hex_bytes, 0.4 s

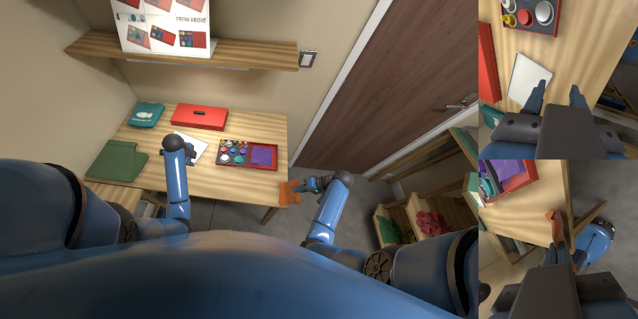R 293 786 278, -58 81 9, 80 59 -11, 6. L -240 703 414, 3 97 26, -13 26 -96, 49. Base. Camera 866, 0 86 51, 100 0 0

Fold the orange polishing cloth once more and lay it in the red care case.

8EA7726885767F0812FFF7266E26E9800800800799800800800
